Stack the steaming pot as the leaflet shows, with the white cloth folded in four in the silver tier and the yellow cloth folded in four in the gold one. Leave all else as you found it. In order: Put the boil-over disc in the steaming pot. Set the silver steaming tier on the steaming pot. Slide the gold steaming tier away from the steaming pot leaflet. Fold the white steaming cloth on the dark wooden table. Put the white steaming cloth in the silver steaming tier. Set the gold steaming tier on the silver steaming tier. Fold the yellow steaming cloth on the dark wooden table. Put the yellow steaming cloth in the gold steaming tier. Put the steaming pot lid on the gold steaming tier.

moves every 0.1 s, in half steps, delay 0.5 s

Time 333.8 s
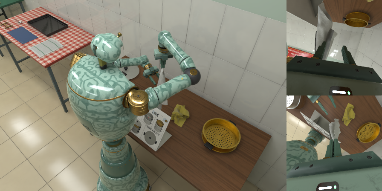C546 R532726531500600500598500518002e564693470 L528782555550535421585499553050e435749571

hold
hold
hold
hold
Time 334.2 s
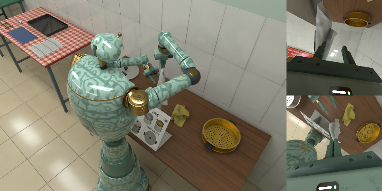C546 R532726531500600500598500518002e564693470 L528782555550535421585499553050e435749571

hold
hold
hold
hold
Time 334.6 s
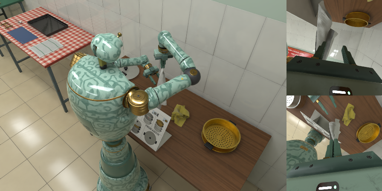C546 R532726531500600500598500518002e564693470 L528782555550535421585499553050e435749571

hold
hold
hold
hold
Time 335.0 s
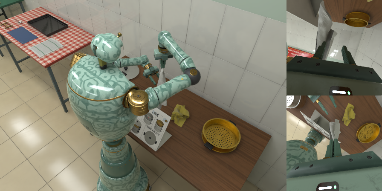C546 R532726531500600500598500518002e564693470 L528782555550535421585499553050e435749571

hold
L501504493500496500496
L502508486500490500492
L501514477499482502500
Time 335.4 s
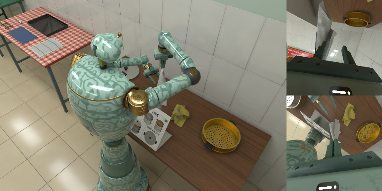C546 R532726531500600500598500518002e564693470 L528782555550535421585499553050e435749571

R498498499 L502520470499474502500
L504522467500472500500e448532491
L507522464501474498500e456528490
L513520466500480500500e476522485
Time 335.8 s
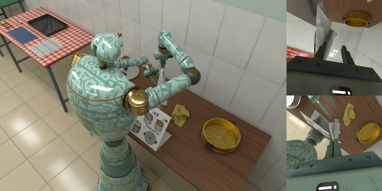C546 R532726531500600500598500518002e564693470 L528783555551535421584499554046e435750570

L518518468500486500497e497516482
L523516472
L526514475
L521510481
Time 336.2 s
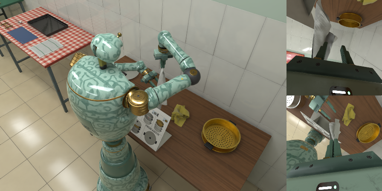C546 R531726531500600500598500518002e564693470 L529787548563535431574500568042e425756569

L513506487
L505502494
hold
hold
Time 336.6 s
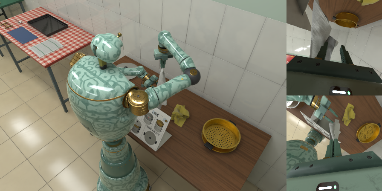C546 R532726531500600500598500518002e564693470 L534792541571534438566499575039e423760565

L500500500500500500461
hold
L498498499
hold
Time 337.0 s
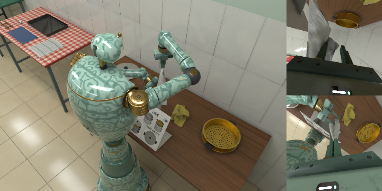C546 R532726531500600500598500518002e564693470 L536793539571535438566500575039e427761563

hold
hold
hold
hold
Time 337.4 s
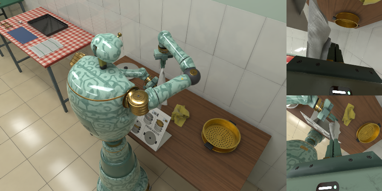C546 R532726531500600500598500518002e564693470 L536793539571535438566500575002e427761563

hold
hold
hold
hold
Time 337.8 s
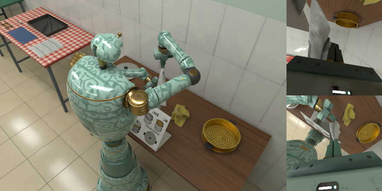C546 R532726531500600500598500518002e564693470 L536793539571535438566500575002e427761563

hold
hold
hold
hold
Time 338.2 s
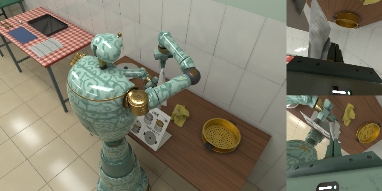C546 R532726531500600500598500518002e564693470 L536793539571535438566500575002e427761563

R505496494 L495488503503500505500
R514494486502498501500 L486472507509500510500
R523490475 L477452512517500520500
R532486467502500501500 L472436515522502526500
